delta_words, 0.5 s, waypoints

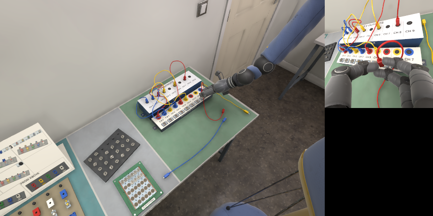R 205 803 726, -67 70 25, 64 37 67, 0, tips 0 -11 158, 15 17 161, -15 -2 157. Base. Camera 921, -3 79 62, 100 4 0

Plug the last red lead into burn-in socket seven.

R left 3 down 38 away 27 tipaway 5 ccw 2 tipright 1t500516490i500479489m500493495 B500500500
